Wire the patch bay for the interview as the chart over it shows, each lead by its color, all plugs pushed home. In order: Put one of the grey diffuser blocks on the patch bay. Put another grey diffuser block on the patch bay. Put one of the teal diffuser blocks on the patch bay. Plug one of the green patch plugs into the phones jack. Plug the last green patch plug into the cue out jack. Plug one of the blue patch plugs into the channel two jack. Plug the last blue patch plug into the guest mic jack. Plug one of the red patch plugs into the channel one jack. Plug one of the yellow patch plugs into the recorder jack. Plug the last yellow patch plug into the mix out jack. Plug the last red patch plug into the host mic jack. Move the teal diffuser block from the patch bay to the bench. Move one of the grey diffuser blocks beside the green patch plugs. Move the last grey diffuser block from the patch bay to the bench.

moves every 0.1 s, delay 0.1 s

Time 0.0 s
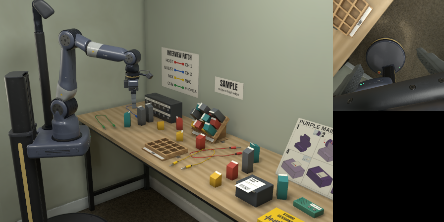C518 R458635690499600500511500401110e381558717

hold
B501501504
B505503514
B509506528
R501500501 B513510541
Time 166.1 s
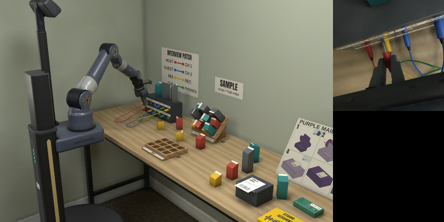C518 R462697889527594520560500420013e411590819

R501499500
hold
hold
R504499502
R508499505
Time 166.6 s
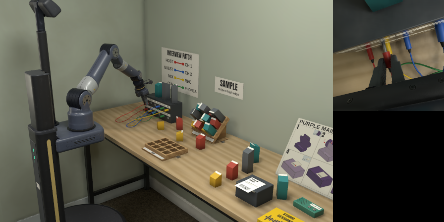C518 R463697890527594520560500420013e412591820

R511499507
R511499507
R511499508
R511499507
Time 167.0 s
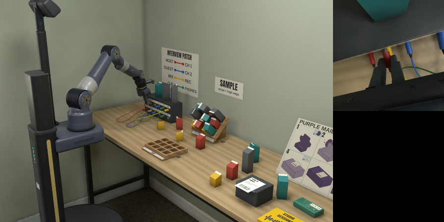C518 R466697892526595520560500420013e413593821

R507499505
R505499503
R502499501
R499499499
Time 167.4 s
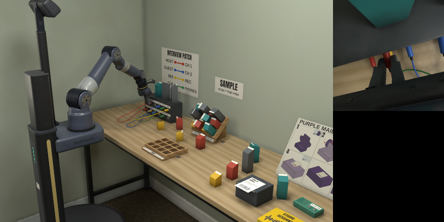C518 R467697893526595519560500420013e414595822

R499499498
R499499498
hold
hold
R499499498500500500521
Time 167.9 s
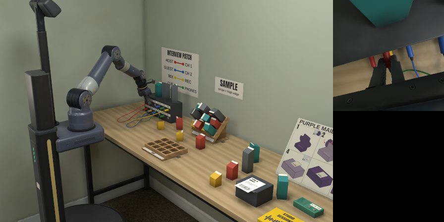C518 R467697893527594521560500420013e414594821

hold
hold
hold
hold
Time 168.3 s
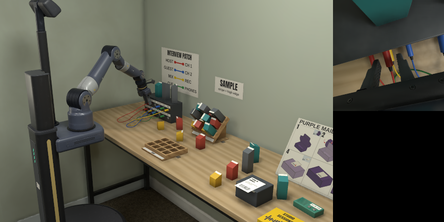C518 R466697892527594521560500420034e414594821

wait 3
R497487497500500500534
R493475494500501500500
R485468491500505500500
R479465488500509500500
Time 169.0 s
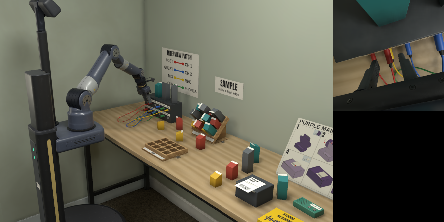C518 R465692892527594520559500420045e412590819

R475469487500513500500
R474477487499516501500
R474480488499517501500
R474480488500517501500
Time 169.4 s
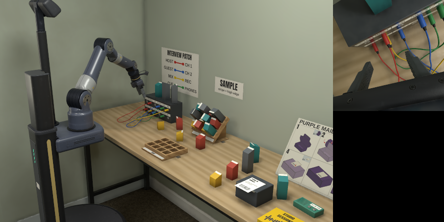C518 R456680887530594516546500411068e403580814

R474480487500516501500
R473479487499516501500
R473480488499517501500
R474481488500517501500
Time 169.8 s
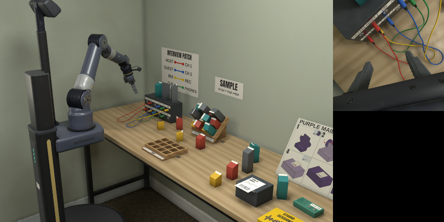C518 R443670882532594506519500402068e396574809

R474480488500516501500
R476481488500515501500
R480485490500513501500
R486490493500509501500
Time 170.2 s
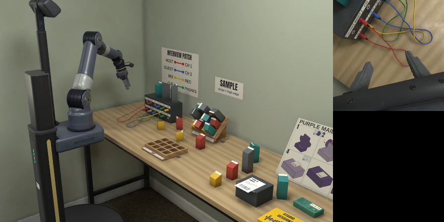C518 R432662877532595499494500400068e390570805

R493495496
hold
hold
R501499499500500500500
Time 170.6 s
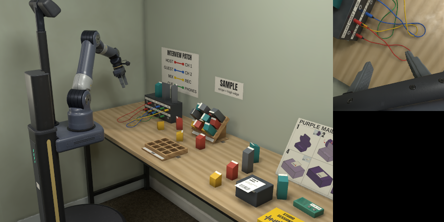C518 R428659875531595496486500401068e388569803

R501497499
R504488500500499500500
R510479503500497500500
R525484508500491499500
R541494514500485498500
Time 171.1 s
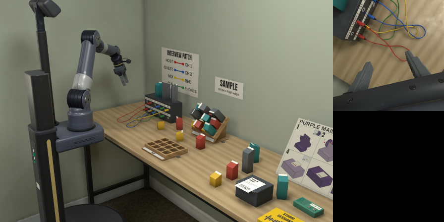C518 R430655876531595496488500401068e388568803

R548500517500483497500
R548500518500483497500
R548500518501482497500
R548500517501482497500
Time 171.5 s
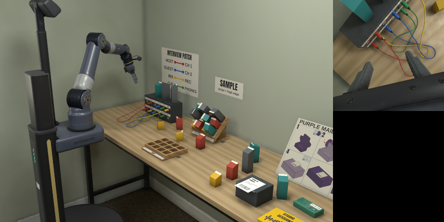C518 R449653884534594504512500401068e396573807

R547499517501483497500
R547499518501483497500
R546500517501483497500
R543500516502484498500
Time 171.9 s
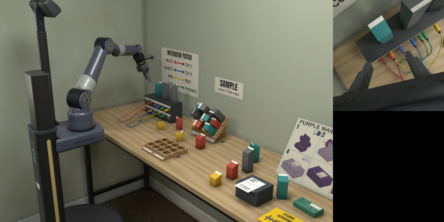C518 R468653891535593513535499406068e407582813

R535499513502487498500
R525499509501490498500
R513499504
hold
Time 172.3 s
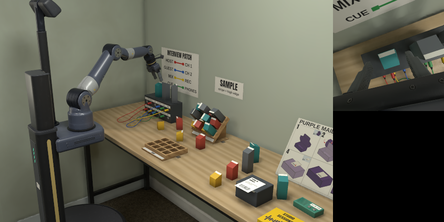C518 R486654898533592522556499417068e417591817

R500499499501500500500
hold
hold
R498509500500498500500
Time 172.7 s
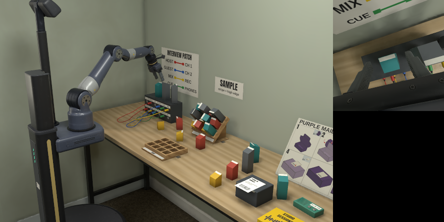C518 R487654899533591523557500418068e418592817

R497519501500497500500
R497524500
R498525499
R499523499
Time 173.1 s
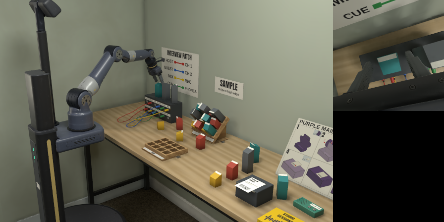C518 R487661899532592524560500420068e418593818

R500518499
R500509498
R500503498
hold
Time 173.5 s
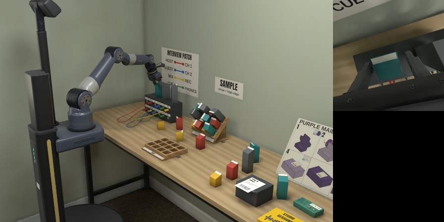C518 R486669899532592524559500420068e419595819

hold
R500498499500500499460
R500498499500500499460
R499499499501500500460
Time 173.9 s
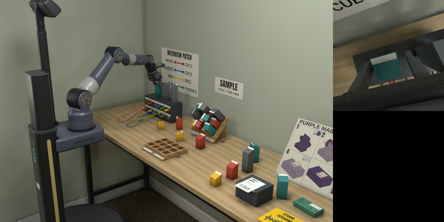C518 R487670899533591524559500420067e419595819

R500499498501500500460
R500499498500500500460
R500499498500500500490
R499499499500500500490
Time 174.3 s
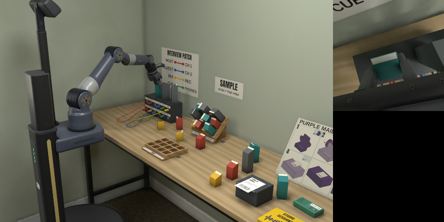C518 R487669899533591524559500420040e419595819

R499499499500500500490
hold
hold
R500499498
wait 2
